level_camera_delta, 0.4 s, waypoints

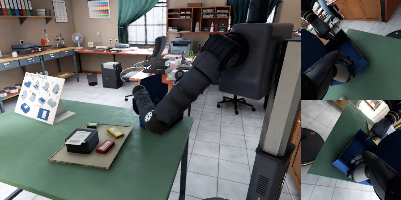R 156 543 1205, 6 99 9, -56 11 -82, 10, tips 15 35 124, 23 61 125, 6 59 124, -10 43 56, -22 42 51. L 7 544 1018, -7 99 -8, -67 -10 -73, 10, tips 15 -33 124, 24 -59 126, 6 -58 126, -10 -43 56, -22 -42 51. Base. Camera 1425, -1 37 93, 100 1 0

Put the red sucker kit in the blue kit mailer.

R500500500500500500519t500490500i500507500m500509501r500497506l501498506 L500500501500500500521t500509500i499489499m500488500r500503505l500502504 B500500499
